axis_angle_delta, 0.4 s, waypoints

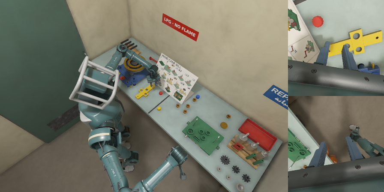R 415 -379 1174, 1 0 -100, -95 -33 0, 46. L 429 351 963, 2 0 -100, -100 -6 -2, 30. Base. Camera 241 -550 2153, 6 55 -83, 99 -13 -2

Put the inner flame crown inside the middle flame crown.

right position: 0.0 0.0 0.0; rotation: 0.38 0.92 0.07 0.1
left position: 0.0 0.0 0.0; rotation: 0.50 0.85 0.15 0.1
base: 9.2 -2.3 -11.6
